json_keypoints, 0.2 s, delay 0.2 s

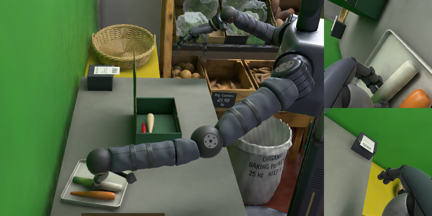R 490 -302 182, 20 4 -98, 96 20 21, 96, tips 15 -12 123, 23 106 124, 6 107 126, -10 40 66, -21 39 60. L 605 491 21, 35 -1 -94, -7 100 -4, 17, tips 15 -30 124, 23 -62 126, 6 -61 125, -10 -41 57, -21 -40 52. Base. Camera 150 1449 954, 22 -82 -52, -96 -29 5
{"right": {"points": [465.0, -307.4, 298.9, 434.0, -313.9, 169.5, 545.1, -290.8, 193.7], "thumb": [15.3, -12.5, 122.9], "index": [23.5, 106.0, 123.8], "middle": [6.0, 106.6, 125.6], "ring": [-9.8, 40.4, 66.5], "little": [-20.9, 38.8, 60.1]}, "left": {"points": [563.7, 493.0, 134.0, 604.0, 509.6, 20.7, 606.6, 473.0, 22.2], "thumb": [15.2, -30.0, 124.1], "index": [23.1, -61.9, 125.8], "middle": [5.8, -61.5, 124.6], "ring": [-9.5, -41.1, 57.1], "little": [-21.3, -40.5, 52.0]}, "base": [0.0, 0.0, 0.000]}

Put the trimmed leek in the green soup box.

{"right": {"points": [466.0, -306.3, 298.8, 434.8, -313.0, 169.4, 545.9, -289.9, 193.5], "thumb": [15.6, -11.8, 122.5], "index": [23.5, 106.2, 123.8], "middle": [6.1, 106.0, 125.4], "ring": [-9.8, 40.1, 66.4], "little": [-20.7, 38.8, 60.1]}, "left": {"points": [564.1, 494.8, 142.0, 604.5, 504.7, 28.9, 606.1, 482.9, 29.7], "thumb": [16.2, -40.3, 121.2], "index": [22.3, -54.1, 123.7], "middle": [6.4, -57.4, 122.8], "ring": [-10.2, -42.6, 55.7], "little": [-21.6, -42.2, 50.5]}, "base": [0.1, 0.0, 0.000]}
